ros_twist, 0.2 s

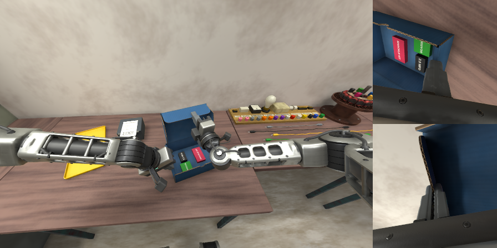R 516 -73 207, 96 28 5, 5 1 -100, 2. L 360 34 85, 26 -39 -89, -16 89 -43, 0. Base. Camera 120 -7 539, 72 -6 -69, -9 -100 0

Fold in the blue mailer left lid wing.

right_twist: {linear: {x: -0.005, y: -0.004, z: 0.038}, angular: {x: -0.14, y: 0.61, z: 0.00}}
right_gripper: {position: 0.000}
left_twist: {linear: {x: 0.000, y: 0.000, z: 0.000}, angular: {x: 0.00, y: 0.00, z: 0.00}}
left_gripper: {position: 0.000}
cmd_vel: {linear: {x: 0.000, y: 0.000}, angular: {z: 0.00}}
